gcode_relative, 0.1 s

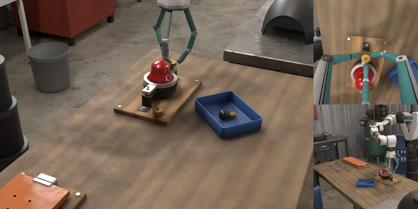R 500 186 84, 0 -6 -100, 90 -44 2, 30, tips 0 -22 199, 18 11 199, -18 11 199. Camera 892 -820 577, -34 79 -51, 92 39 -1

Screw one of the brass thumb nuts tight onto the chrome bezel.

G91 G1 X0.0 Y0.0 Z0.0 A0.1 B0.8 C11.7 S29.9
